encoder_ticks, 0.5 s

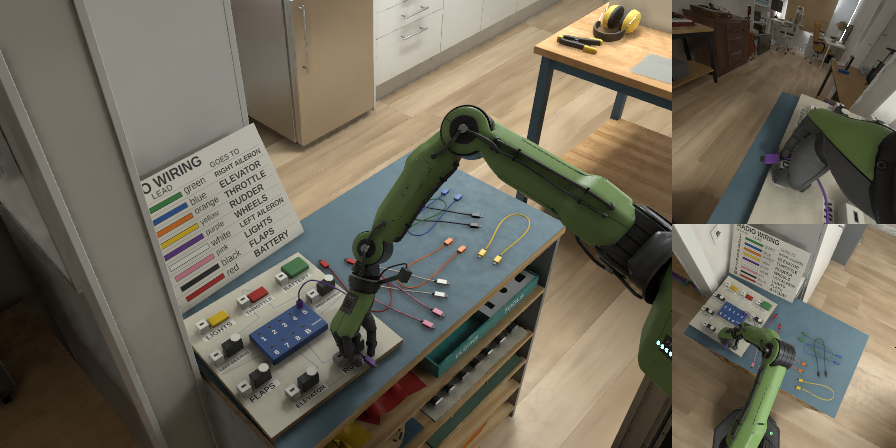R joints -46 117 95 21 117, 475 -379 912, -12 29 -95, 96 27 -4, 8, tips 15 30 125, 15 64 125, 6 43 74, -10 40 66. Torso joints 671. Base. Camera 824 313 1941, -30 -69 -66, -90 44 -4
1528,3377,3131,2283,3375,8,15,30,125,15,64,125,6,43,74,-10,40,66,671,0,0,2048

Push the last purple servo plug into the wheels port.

1527,3380,3144,2272,3378,8,15,30,125,15,64,125,6,43,75,-10,40,67,670,0,0,2048
